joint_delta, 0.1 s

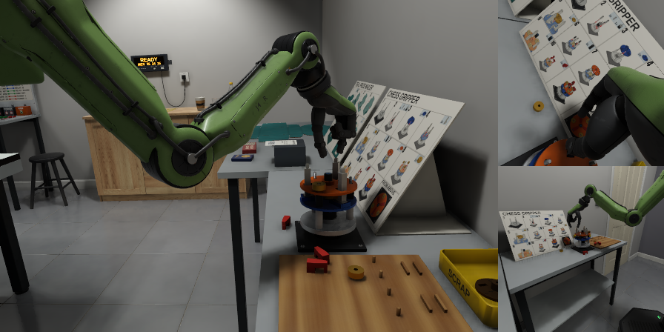R joints 30 4 95 -89 2, 616 -192 173, -1 -4 -100, 100 -7 -1, 20, tips 15 23 124, 15 71 125, 6 44 74, -10 40 66. Torso joints 765. Base. Camera 53 -676 352, 56 78 -27, 80 -59 -5

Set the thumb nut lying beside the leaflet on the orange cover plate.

R548470356604460501t500500500i500500500m500500500r500500500 B500500500
